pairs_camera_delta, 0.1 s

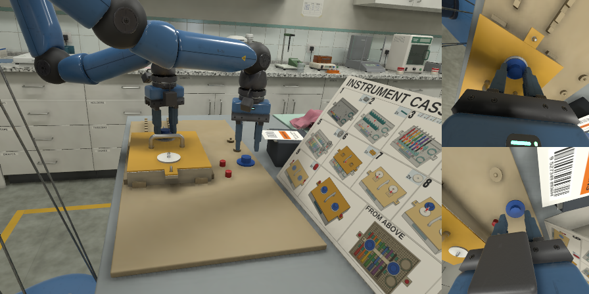R 71 -5 793, -5 93 38, 100 6 -1, 38. L -156 -49 833, -5 92 38, 84 -16 52, 35. Base. Camera 355, 6 -92 -38

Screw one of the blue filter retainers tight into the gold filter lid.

R: position x=+0 y=+0 z=+0 | L: position x=-1 y=+0 z=+0 rotation rx=+1.5 ry=-25.5 rz=-10.4 | base forward=+0 left=+0 turn_left=+0.0
